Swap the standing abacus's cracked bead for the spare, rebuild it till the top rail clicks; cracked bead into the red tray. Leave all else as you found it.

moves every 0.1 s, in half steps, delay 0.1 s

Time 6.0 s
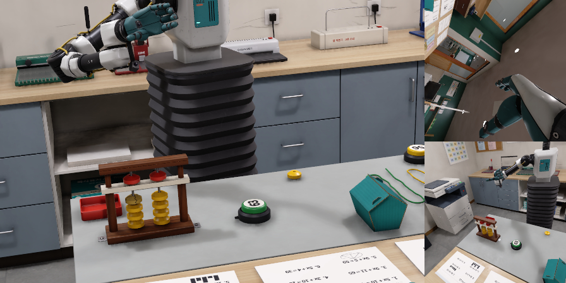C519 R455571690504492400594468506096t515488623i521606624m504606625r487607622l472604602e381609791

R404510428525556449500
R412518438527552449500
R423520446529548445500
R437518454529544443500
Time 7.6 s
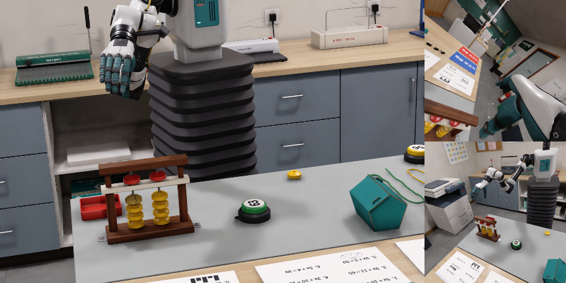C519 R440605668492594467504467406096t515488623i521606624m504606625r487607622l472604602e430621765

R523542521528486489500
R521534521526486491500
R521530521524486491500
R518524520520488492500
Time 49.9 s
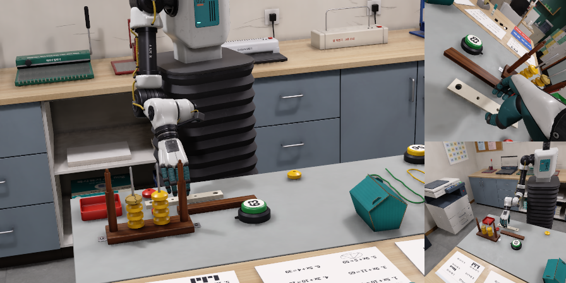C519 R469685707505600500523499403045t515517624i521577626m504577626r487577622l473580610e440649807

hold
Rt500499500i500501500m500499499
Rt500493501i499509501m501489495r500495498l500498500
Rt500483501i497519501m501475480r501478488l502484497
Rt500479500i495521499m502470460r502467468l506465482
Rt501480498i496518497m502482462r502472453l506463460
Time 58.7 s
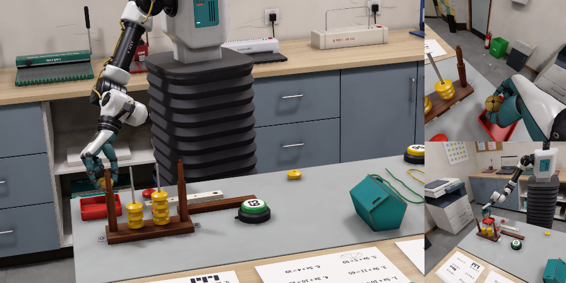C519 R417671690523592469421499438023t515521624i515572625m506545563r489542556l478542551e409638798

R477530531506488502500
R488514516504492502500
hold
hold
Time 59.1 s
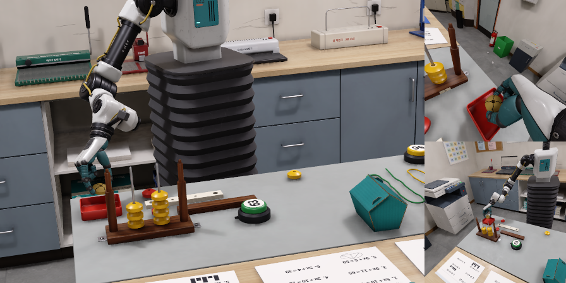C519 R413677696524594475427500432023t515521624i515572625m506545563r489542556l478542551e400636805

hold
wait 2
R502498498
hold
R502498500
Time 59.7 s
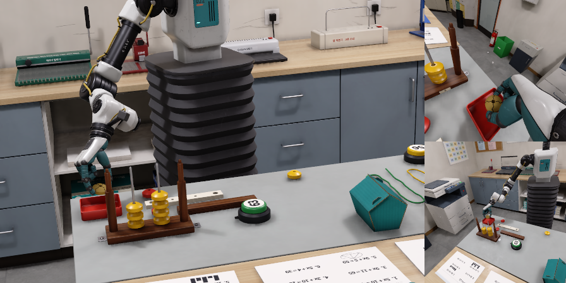C519 R413677696523594475427500432023t515521624i515572625m506545563r489542556l478542551e400636804

hold
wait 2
R502514498500502500500
R502534496
R504548498
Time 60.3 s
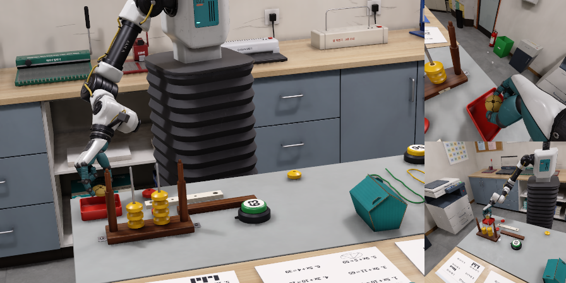C519 R413679695523594474426500432023t515521624i515572625m506545563r489542556l478542551e401636804

R502546498t502516496r500501500
R502540500
R502528502t501512498i501487498
R502514502t500504500i500496500r500499500
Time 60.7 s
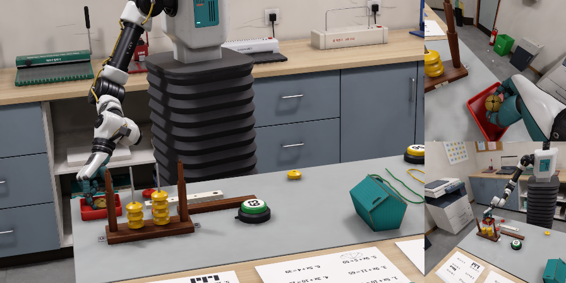C519 R413688695523594475426500432023t515521624i515572625m506545563r490543556l478542551e407639804

Rt499499500i500501500
Rt500497500i501503500
Rt500495500i501505500
Rt500494500i500507500m500499505r500500503l500498504
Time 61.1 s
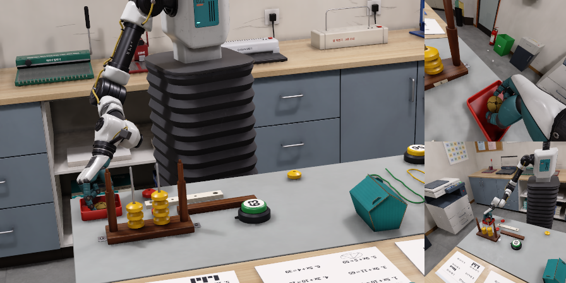C519 R413689695523594474426500433026t515518624i515574626m506545563r490542556l478542551e408640804

Rt500496500m500499506r500499504l500499503
Rm500500506r500498507l501498506
Rm500500506r500499505l501499504
Rm500500505r500500504l500500503
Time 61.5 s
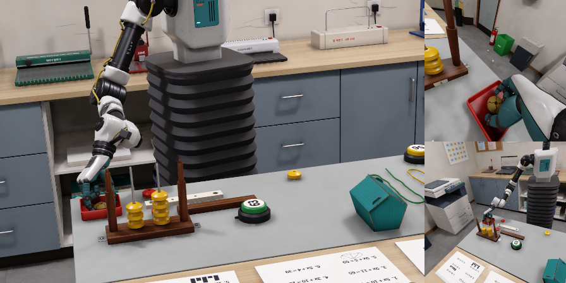C519 R413689695523594474426500433033t514514624i515580626m506544569r490540562l478539556e408640804

Rr500500502l500500502
Rm500500502r500500502
Rl501500501
Rl501500501
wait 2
R502476502
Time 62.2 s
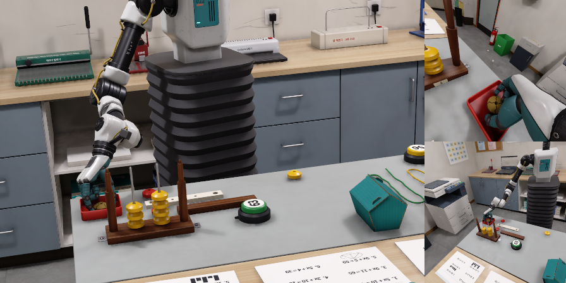C519 R413689695523594474426500433034t514514624i515580626m506544574r490540566l479539560e408640804

R504454502
R516438504500496498500
R532440507500490498500
R554450511500478496500
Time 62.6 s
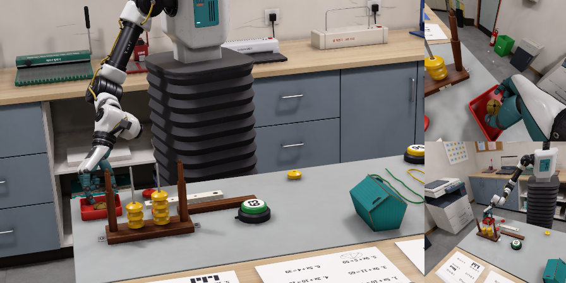C519 R415681695524594475427500431034t514514624i515580626m506544574r490540566l479539560e405638804

R572460512498468492500
R584468514498462490500
R588470516498462490500
R590472516498462492500
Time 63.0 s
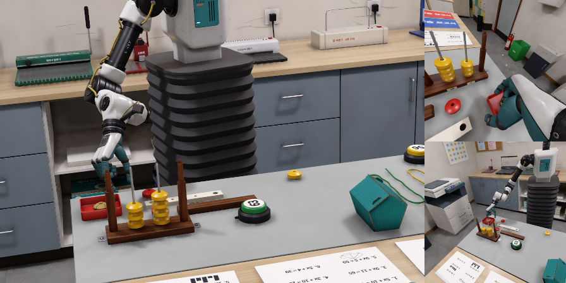C519 R430674698534592480444502417034t514514624i515580626m506544574r490540566l479539560e404638805

R590472516498462492500
R592472516498462490500
R592470516498462490500
R592472516498460490500
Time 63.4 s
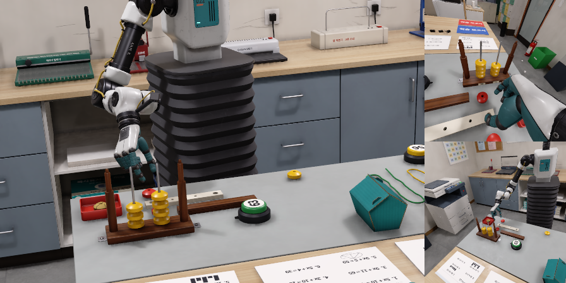C519 R448669700543589488467504406034t514514624i515580626m506544574r490540566l479539560e409641805

R590472516498460490500
R590472516500462490500
R592472516500462490500
R592472516498462492500
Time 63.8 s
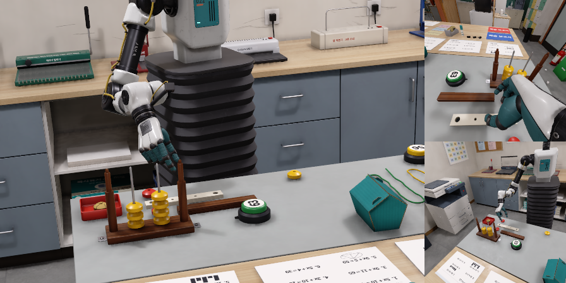C519 R467663703550586500494504400034t514514624i515580626m506544574r490540566l479539560e417643802

R590472516498462492500
R590472516498464490500
R584474514498466490500
R568478510498472494500
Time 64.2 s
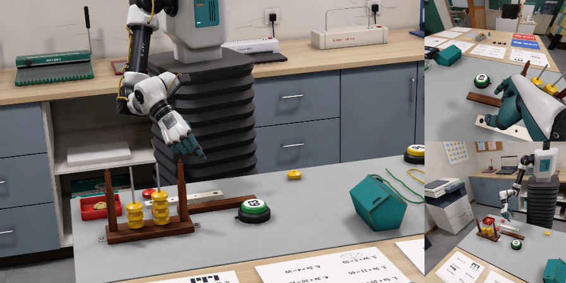C519 R485658706554583512520502402034t514514624i515580626m506544574r490540566l479539560e429645798

R548482509498480496500
R526490505500490498500
R510494504500496498500
hold
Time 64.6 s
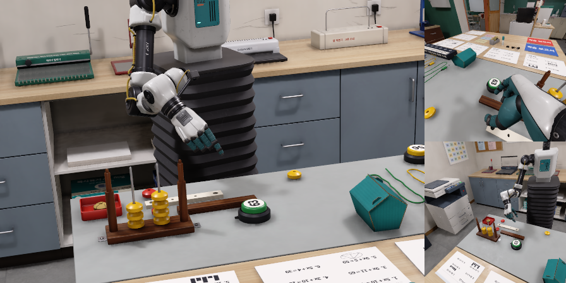C519 R494656707554582518532500405034t514514624i515580626m506544574r490540566l479539560e436644794

hold
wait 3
R500498504
hold
hold
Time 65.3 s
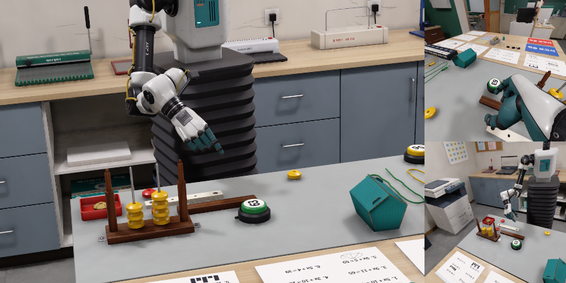C519 R493656708554582518532500405034t514514624i515580626m506544574r490540566l479539560e436644794

hold
B499503503
B496513511
B491525523
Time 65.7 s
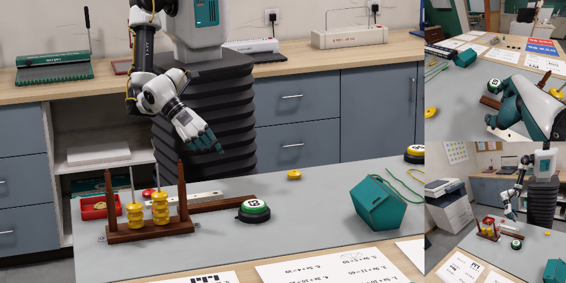C519 R494656708555582519532500405034t514514624i515580626m506544574r490540566l479539560e436644795

B486537534
B484543540
B483546541
B485541537
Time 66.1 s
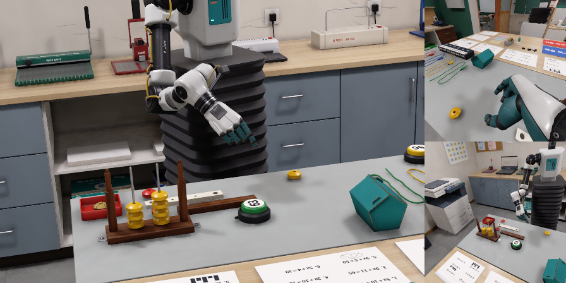C519 R520656722552582524541500409034t514514624i515580626m506544574r490540566l479539560e452645801

B488533530
B493520519
hold
hold
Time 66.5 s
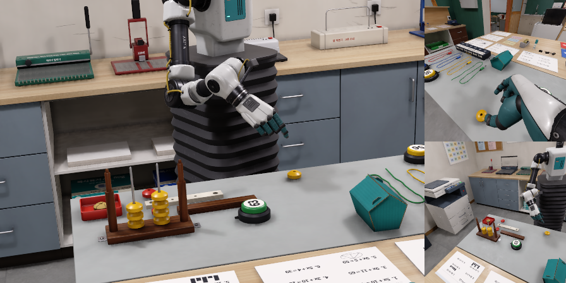C519 R539656735550582527548500412034t514514624i515580626m506544574r490540566l479539560e466644809

hold
hold
hold
hold
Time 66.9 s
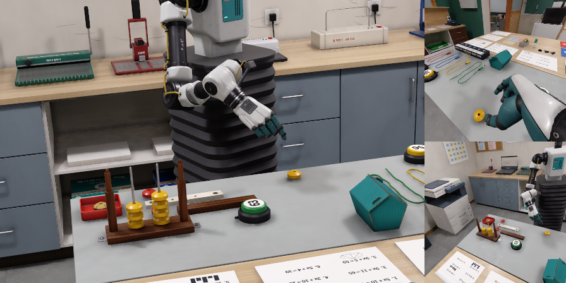C519 R537656733551582528548500412034t514514624i515580626m506544574r490540566l479539560e466644808

hold
hold
hold
hold
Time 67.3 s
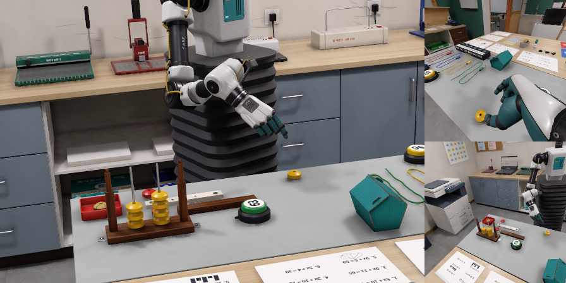C519 R538656733550582527548500412034t514514624i515580626m506544574r490540566l479539560e466644809

R509514507
R518534513
R529560521
R533574523
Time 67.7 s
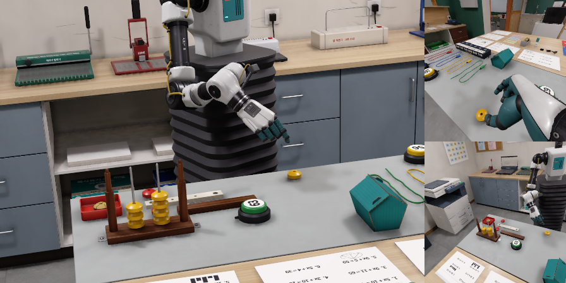C519 R540661734550582528548500412034t514514624i515580626m506544574r490540566l479539560e468645811

R535582526
R533578523
R528562518
R522546514
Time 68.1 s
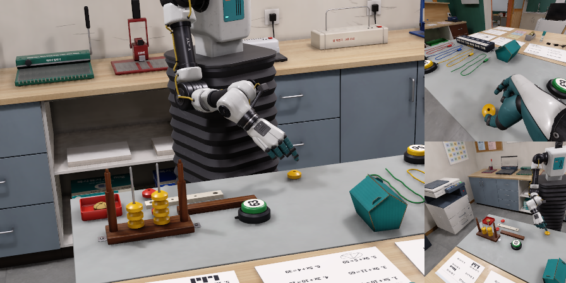C519 R547677739550582528548500412034t514514624i515580626m506544574r490540566l479539560e475647818

R511522508
hold
hold
hold
R502496502
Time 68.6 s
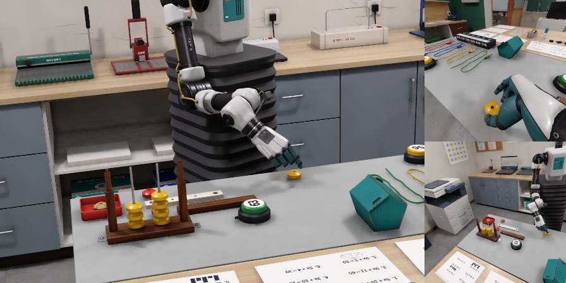C519 R549682740550582527548500412034t514514624i515580626m506544574r490540566l479539560e477648820

R502508502500498500500
R502530502
R502544502
R502542502
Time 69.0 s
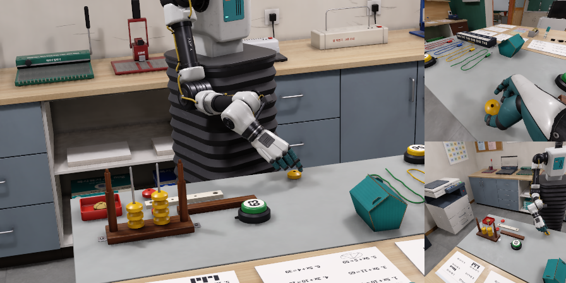C519 R549686740550582528549500413034t514514624i515580626m506544574r490540566l479539560e477648820

R502528502
hold
hold
hold
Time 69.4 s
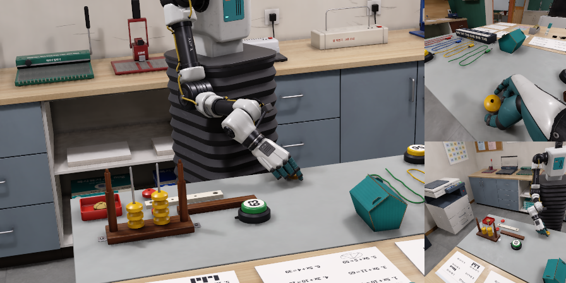C519 R549691740550582528549500413034t514514624i515580626m506544574r490540566l479539560e478648820

Rt500505500i500495500
hold
Rt500505500i500495500
Rt500504500i500494500
Rt500504500i500494500
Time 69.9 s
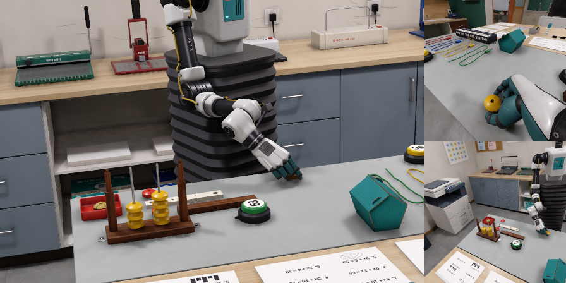C519 R549691740550582528549500413027t515518624i515576626m506544574r490540566l479539560e478648820

Rt501500500i500498500
Rt501505499i501494499m500500499l500500499
Rt501512498i502488497m500500497r500500497l500500497
R500498502t501517497i502484496
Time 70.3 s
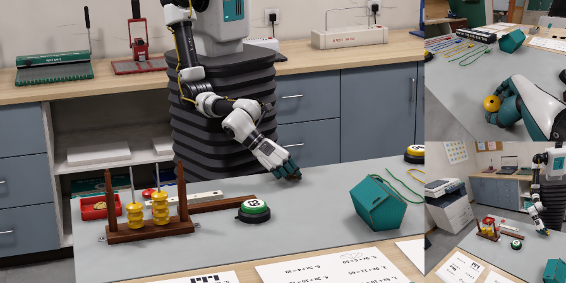C519 R549691740550582528549500413024t515519624i515573626m506544574r490540566l479539559e478648820

Rm500500497r500500497l501501497
Rt501517496i501485496m500500497r500500497l501501498
Rm500500497l501501498
Rm500500497r500500497l500500498
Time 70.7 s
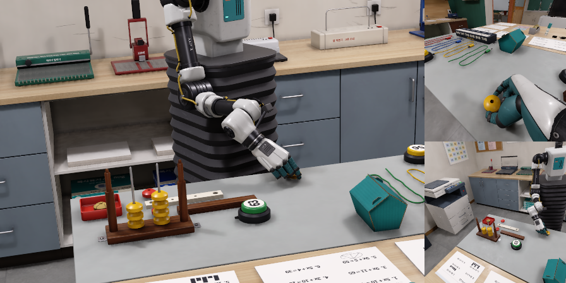C519 R549691740550582528549500413023t515520624i515571625m506544570r490540562l479540556e478648820

hold
Rt501516497i503484497m500500497r500501497l500500498
R502494502
R502474502m500500497r500501498l500501498
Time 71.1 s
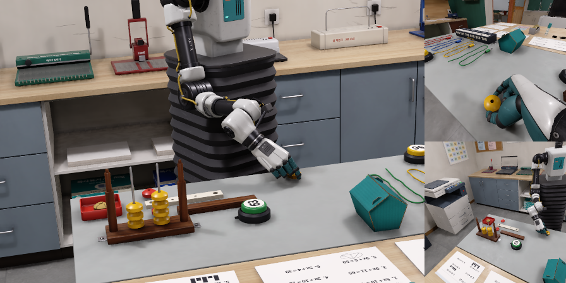C519 R549691740550582528549500413022t515521624i515572625m506544566r490541558l479540553e478648820

R502450502
R500426502
R496410499m500501499r500501499l500501499
R485398490
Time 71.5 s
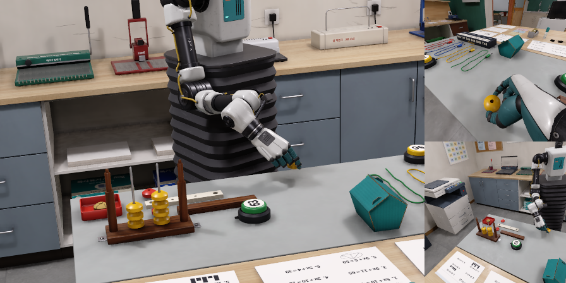C519 R549681740550582528548500413022t515521624i516572626m506544564r490541557l478541551e477648820

R475394480
R464406470500506500500
R458426467500514500500
R460448472500526500500
